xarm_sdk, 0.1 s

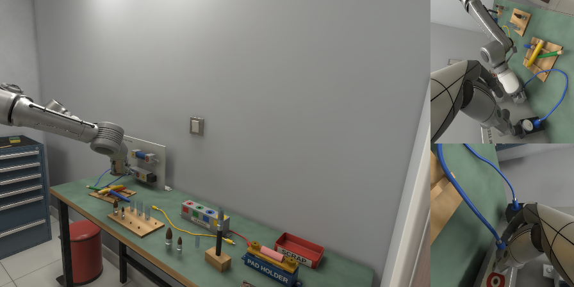R 738 -63 56, 69 -4 -72, 6 100 0, 2, tips 17 36 122, 20 61 122, 7 49 67, -11 47 60. L 581 79 245, 64 3 -77, -4 100 0, 13, tips 16 -29 122, 18 -71 123, 7 -47 80, -10 -44 71. Base. Camera -73 -1258 567, 78 58 -22, 61 -79 6
right.set_servo_cartesian([738.0, -62.9, 55.9, -179.8, 43.9, 176.9])
right.set_gripper_position(20)
right.move_thumb(17.4, 36.2, 121.6)
right.move_index(19.8, 60.7, 122.1)
right.move_middle(6.8, 49.0, 67.4)
right.move_ring(-10.9, 47.2, 59.8)
left.set_servo_cartesian([580.9, 78.9, 245.0, 180.0, 40.0, -177.7])
left.set_gripper_position(109)
left.move_thumb(16.2, -29.5, 122.2)
left.move_index(18.1, -71.3, 123.3)
left.move_middle(7.0, -46.7, 80.0)
left.move_ring(-10.4, -43.7, 71.4)
base.move(0.0, 0.0, 0.0)

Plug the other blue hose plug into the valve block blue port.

right.set_servo_cartesian([746.9, -63.6, 55.7, -179.6, 44.2, 176.8])
right.set_gripper_position(0)
right.move_thumb(21.4, 69.2, 105.6)
right.move_index(25.4, 33.7, 103.2)
right.move_middle(6.8, 48.9, 66.7)
left.set_servo_cartesian([582.4, 79.1, 244.1, 180.0, 39.9, -177.7])
left.set_gripper_position(110)
left.move_thumb(15.9, -29.7, 122.2)
left.move_index(17.9, -71.2, 123.1)
left.move_middle(7.0, -47.2, 79.7)
left.move_ring(-10.4, -43.9, 70.7)
base.move(0.1, 0.0, 0.0)
